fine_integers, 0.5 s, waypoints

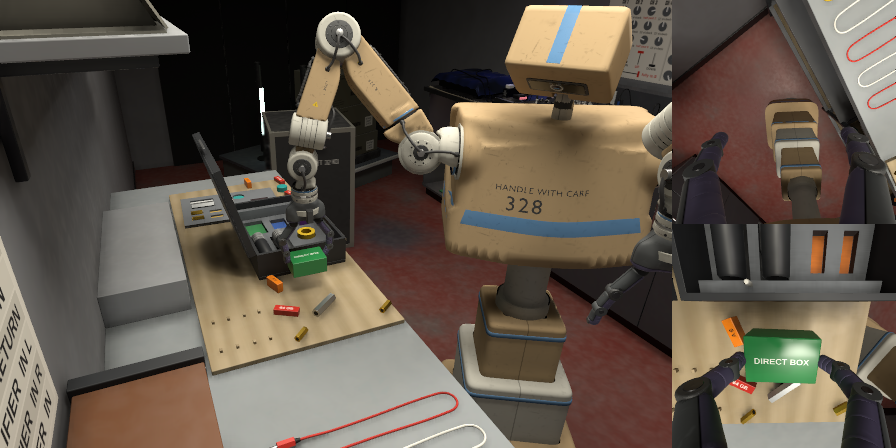R 60 -535 103, -3 1 -100, -47 88 2, 80, tips 0 -51 146, 0 45 147. L 405 59 228, 0 0 -100, 0 -100 0, 126, tips 0 75 146, 0 -74 147. Base. Camera 1051 -323 686, -89 -13 -45, -14 99 -1
5996,-53543,10292,7483,-30266,-183,7999,0,-5109,14613,0,4550,14682,40540,5913,22803,-31394,14,28,12610,0,7456,14602,0,-7403,14656,0,0,0

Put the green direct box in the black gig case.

4838,-56216,14117,4546,-30320,-620,6495,0,-4132,14617,0,3249,14582,40535,5927,22800,-31408,21,13,12610,0,7456,14602,0,-7403,14656,67,4,8
